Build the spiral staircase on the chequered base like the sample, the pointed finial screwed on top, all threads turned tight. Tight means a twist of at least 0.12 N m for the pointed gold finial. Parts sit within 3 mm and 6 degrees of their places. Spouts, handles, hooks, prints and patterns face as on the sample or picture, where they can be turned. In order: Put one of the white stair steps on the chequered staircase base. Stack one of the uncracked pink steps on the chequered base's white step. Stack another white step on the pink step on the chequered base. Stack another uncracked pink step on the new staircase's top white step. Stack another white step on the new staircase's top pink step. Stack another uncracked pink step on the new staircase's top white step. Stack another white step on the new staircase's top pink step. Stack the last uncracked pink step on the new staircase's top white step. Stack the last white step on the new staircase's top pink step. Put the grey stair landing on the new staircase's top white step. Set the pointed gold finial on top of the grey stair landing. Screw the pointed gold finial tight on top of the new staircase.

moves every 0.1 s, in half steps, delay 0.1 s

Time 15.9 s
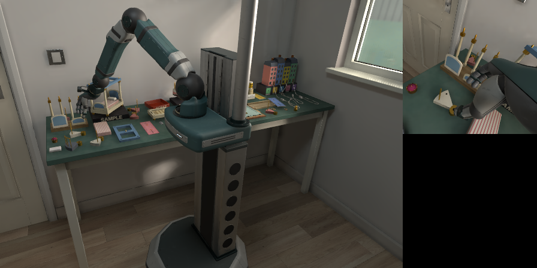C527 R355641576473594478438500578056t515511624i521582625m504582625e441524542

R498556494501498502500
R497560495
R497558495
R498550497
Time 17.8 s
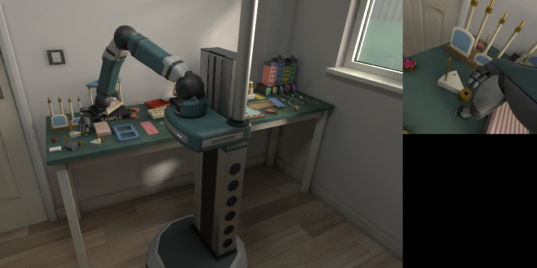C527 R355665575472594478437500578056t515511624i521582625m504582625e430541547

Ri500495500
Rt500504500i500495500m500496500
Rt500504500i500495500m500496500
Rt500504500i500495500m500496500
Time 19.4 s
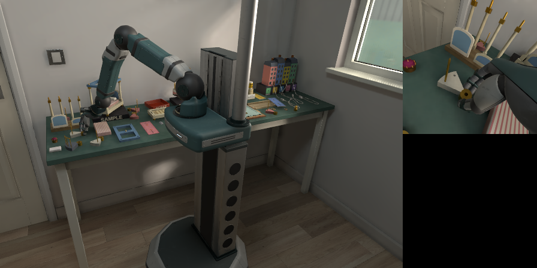C527 R355665575472594478437500578022t515526625i521564625m504562626e430541547

Rt502517496i500491498m500497498
Rt502525492i499486496m500494496
Rt502525491i499486495m500492496
Rt501517495i499490497m500494497
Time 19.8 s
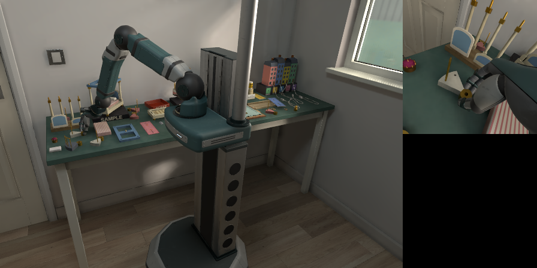C527 R355665575472594478437500578018t515529624i521562625m504562625e430541547

Rt501515496
hold
hold
R500488500
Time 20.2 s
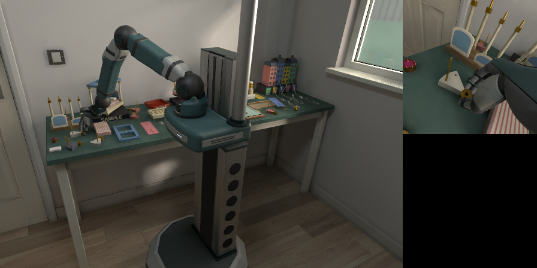C527 R355665575472594478437500578018t515529624i521562625m504562625e430541547

R500474500
R501458502
R503444505
R510434520499504498500
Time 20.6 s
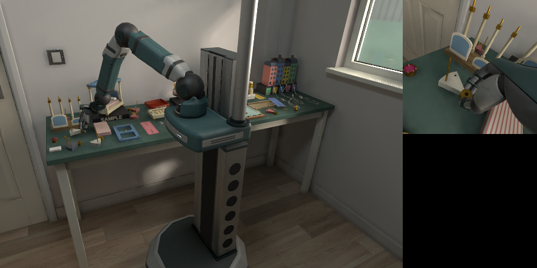C527 R355659575472594478437499578018t515529624i521562625m504562625e432537546

R517426534499508498500
R523422547500510500500t500517495i499489497m501494498
R526420555500512500500t500519494i499487496m501493498
R530420557500512500500t501522493i499486495m501492497
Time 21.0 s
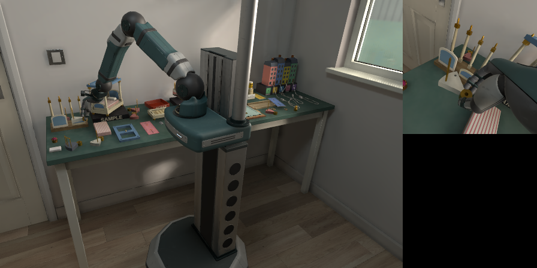C527 R358643582471594479441500581018t515529624i521562625m504562625e440526545

R531420556500512500500t502523492i500485494
R534420557500512500500
R534420557500512500500
R538422559500512500500
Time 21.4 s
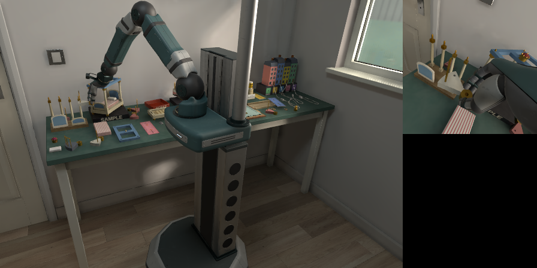C527 R365626594469593482449500586018t514529624i522561625m504562625e451517545

R542428561502512499500
R550440566500514500500
R557456573500516500500
R564474577500518500500
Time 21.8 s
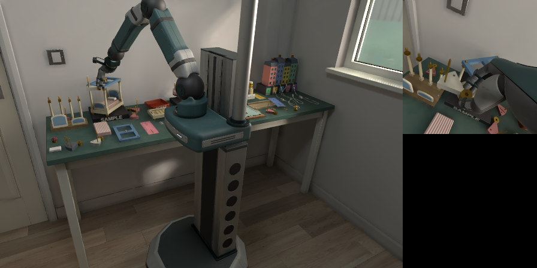C527 R374610607468593485458500591018t514529624i522561625m504562625e461510545

R570488579500518500500
R573496577500518500500t502516495i498491497m500493497
R577498574500520500500m500494498
R579500570500520500500
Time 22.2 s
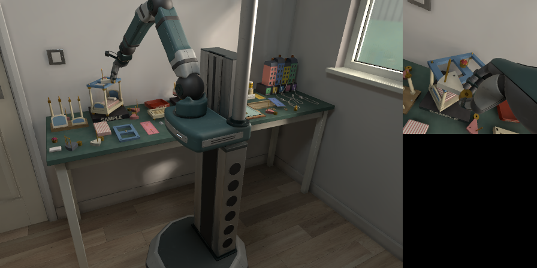C527 R388606624466593490471500596018t514529624i522561625m504562625e466509548

R582500568502518499500t503519494i499489496m500493497
R585500564502518499500t503521494i499487496m500492497
R588500562500520500500t503518494i499488496m500493497
R588500560500520500500t502517495i500489496
